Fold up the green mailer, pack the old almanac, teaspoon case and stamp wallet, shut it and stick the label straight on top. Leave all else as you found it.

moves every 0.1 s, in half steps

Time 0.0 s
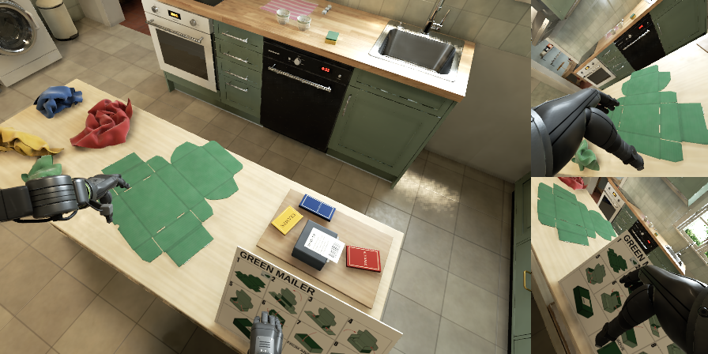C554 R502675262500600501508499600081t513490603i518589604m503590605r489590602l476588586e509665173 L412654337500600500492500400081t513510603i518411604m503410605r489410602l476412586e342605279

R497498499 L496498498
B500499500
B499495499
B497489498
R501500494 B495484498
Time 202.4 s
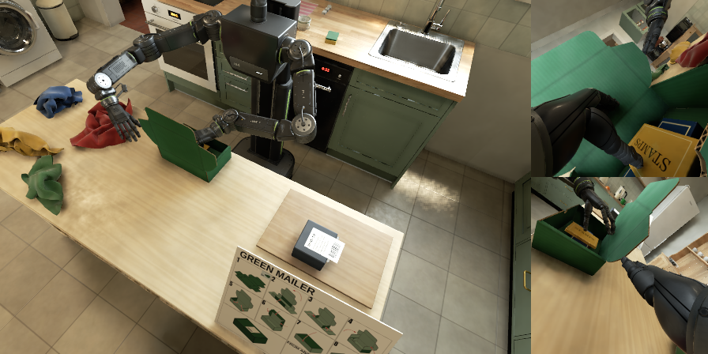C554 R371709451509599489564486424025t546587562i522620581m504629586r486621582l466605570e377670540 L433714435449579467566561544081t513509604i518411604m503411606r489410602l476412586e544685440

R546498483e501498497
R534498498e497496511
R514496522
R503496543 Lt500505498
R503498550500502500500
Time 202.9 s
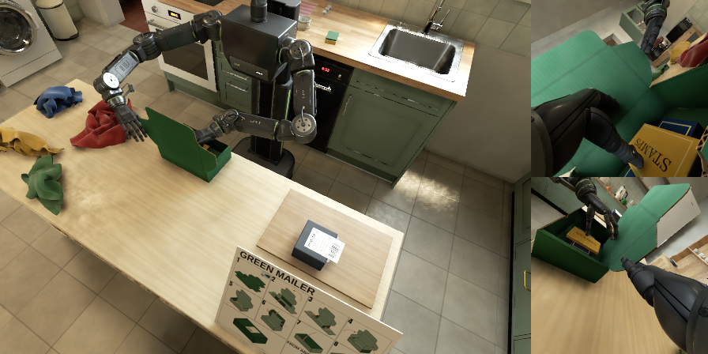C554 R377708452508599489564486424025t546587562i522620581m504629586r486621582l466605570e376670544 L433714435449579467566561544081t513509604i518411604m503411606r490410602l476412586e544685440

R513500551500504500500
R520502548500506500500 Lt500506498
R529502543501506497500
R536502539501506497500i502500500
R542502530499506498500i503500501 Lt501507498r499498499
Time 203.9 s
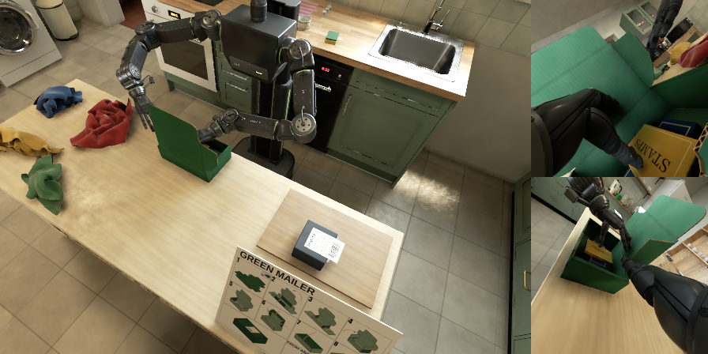C554 R392709466508599488556486418024t546587562i520618584m504629586r486621582l466605570e374668563 L433714435449579466566561543081t512509603i518411604m503411606r490412602l476412586e544685440

R552496485500504500500i506501498e499498484 Lt502508497
R548496475500504500500i501503497e500500477
R543496467i498502498 Lr499496498
R537496461m504502499 Lt503508497
R526496465m504502498
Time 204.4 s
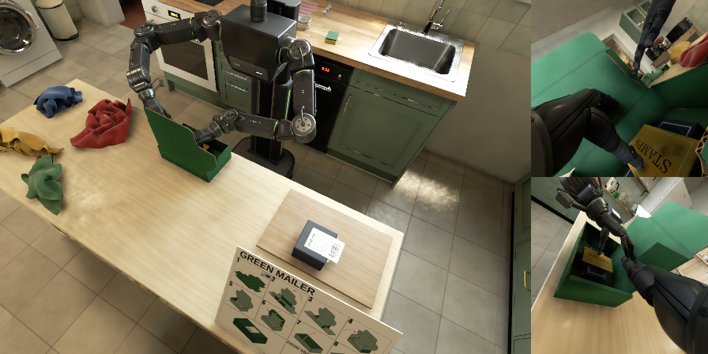C554 R402708461508599488553486416024t546587562i523620581m503627588r486621582l466605570e374668558 L433714435449579466566561543081t513510603i518411604m503411606r489408601l476412586e544685440

Rm503503497 Lr501500500
R503494505 Lr501502501
R492492533m499500500r499502498 Lr501503501
R486486553m498501499r499502497
R480484564500498500500m497501499r500501499
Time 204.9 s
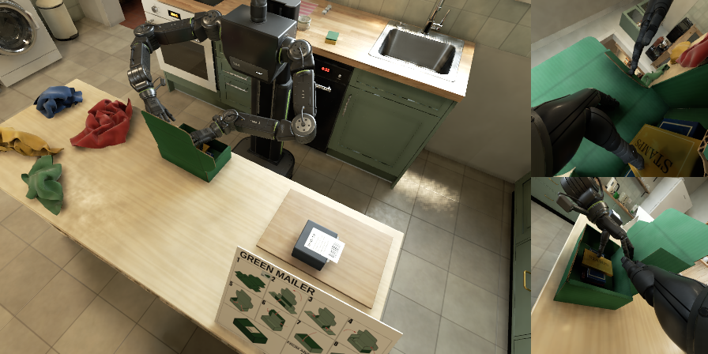C554 R402707462507599488553486417025t546587562i523620581m506629586r485622582l466605570e374668560 L433714435449579466566561543081t513510603i518411604m503411606r489409602l476412586e544685440

R477482566500494500500
R475480567m499500500
R481482554502494499500m500500499r500499501 Lt501508497
Rm500501499
Rm501500500
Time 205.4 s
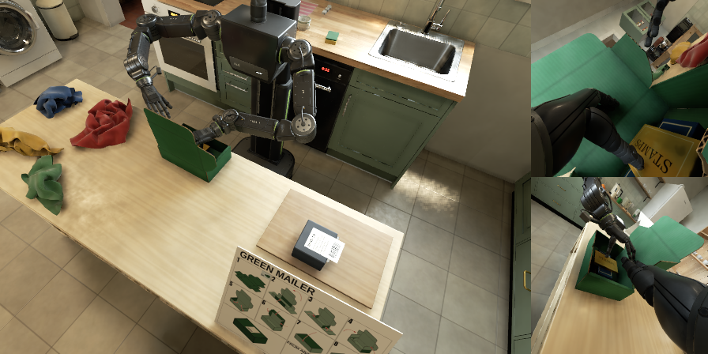C554 R397703476508599488556485419025t546587562i523620581m503630585r485621582l466605570e374664572 L433714435449579466566561543081t513510603i518411604m503411606r490410602l476412586e544685440

R501500502m501499501 Lt501508496
R503500501501500502500m500499501
Rm500499501
hold
hold
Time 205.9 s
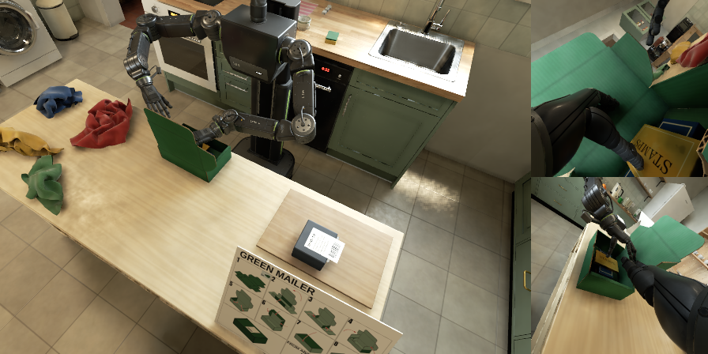C554 R397704476508599488556486419025t546587562i523620581m504629586r485621582l466605570e374664572 L433715435449579466566561543081t513510603i518411604m503411606r490410602l476412586e544685440

Rt504498501i499499502
Rt517482511i498491510m500494506r500498502
Rt517457527i497481517m500485513r501490509l502496505
Rt497434538i496474519m500473516r503482514l505491510
Rt460423532i497482512m500472513r503479514l507489511 Lt501509496
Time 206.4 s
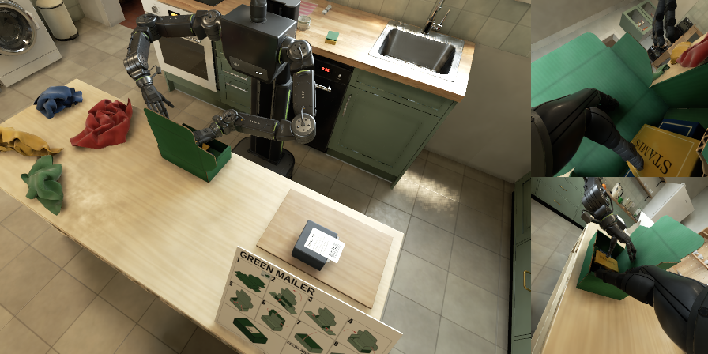C554 R397704476508599488556486419053t560538594i519599600m504608601r487608593l470599577e374664572 L433715435449579466566561543081t513510603i518411604m503411606r490410602l476412586e544685440

Rt454444518i498486507m500476507r503480511l507490509 Lt502508496
Rt463466503r502485507
Rt483484497
Rt492492498l502496503 Lt502507497
Rr500499500 L504496502t502505498
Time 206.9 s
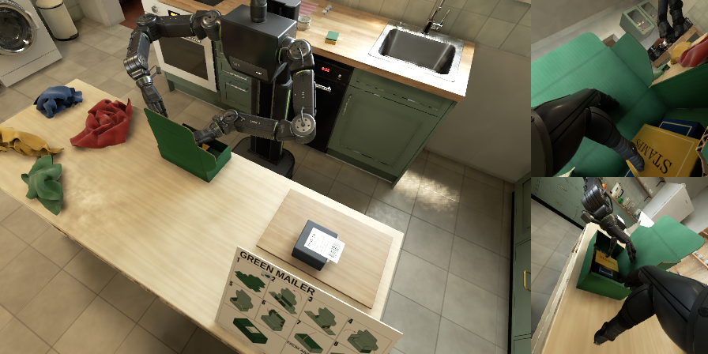C554 R397704476508599488556486419081t514490603i518589604m504590605r490590602l476590585e374664572 L433715435449579466566561543081t514511602i518411604m503411606r490410602l476412586e544685440

L504480502t502504498
R516492492497508499500 L509456511t501503498e503474489
R540480478494522499500 L517430525500502500500t498498502
R562470464492532498500 L535422523501506494500
R574466459491536496500 L554426511506510487500t498496503
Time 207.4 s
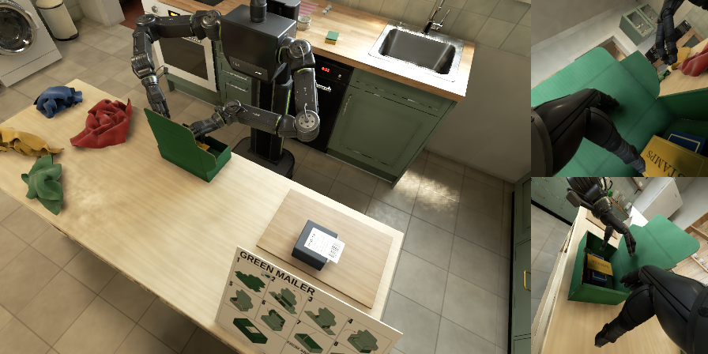C554 R404700471507599485545483412081t513489603i518589604m504590605r490590602l476588586e373664571 L436703438450580468568560542081t514512603i518411604m503411606r490410602l476412586e546679438

R578468455488538496500 L569446490511514477500
R578472452485538495500 L580466474513518468500
R575482447480538494500 L583480463516522465500e581400497
R569492444475534494500e506536438 L587486458517524463500
R562504441469530496500 L591490453517524466500
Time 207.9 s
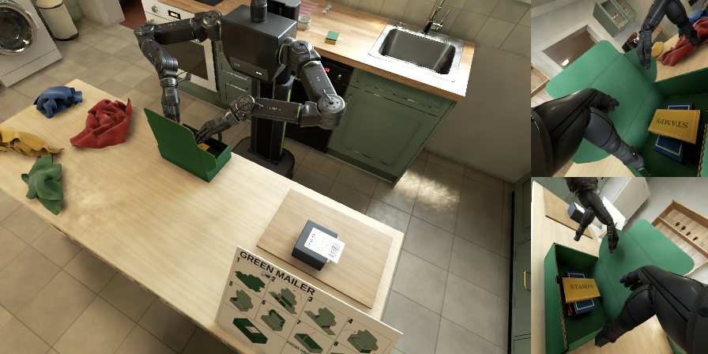C554 R420696459504595470518470406081t513489603i518589604m504590605r490590602l476588586e374668559 L455698432467593483586537536081t513510603i518411604m503411606r490410602l476412586e562660436

R554514439465526496500 L598492449515526467500
R550522436463524497500 L605498442513528471500
R548528437463524497500 L608504439510530478500
R542534439464522499500 L610512435506532487500
R533544440468520498500 L610516435503532493500
